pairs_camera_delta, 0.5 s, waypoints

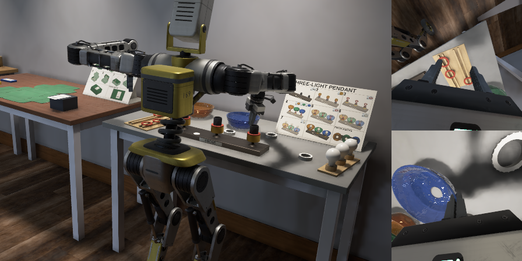R 281 -41 1970, -14 84 52, 36 53 -77, 2. L -329 -213 1934, -5 95 30, -27 -30 91, 67. Base. Camera 599, 5 -95 -30

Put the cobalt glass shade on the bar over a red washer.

R: position x=+12 y=-38 z=-175 rotation rx=+0.5 ry=-3.2 rz=-1.1 grip=-2 | L: position x=+0 y=+0 z=+0 | base forward=+0 left=+0 turn_left=+0.0
